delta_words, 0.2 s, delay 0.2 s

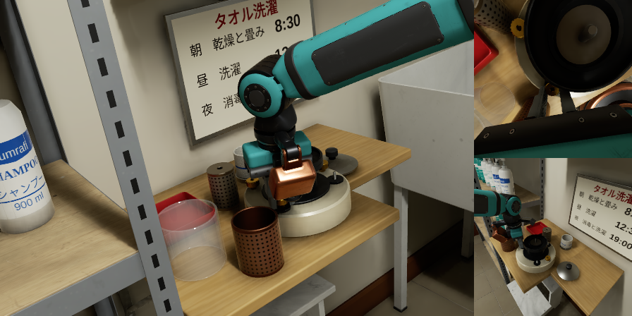R 11 445 804, -3 99 13, 98 0 22, 23. Camera 518, -6 40 91, 99 16 0

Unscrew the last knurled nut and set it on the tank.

R left 1 cw 14 open 11
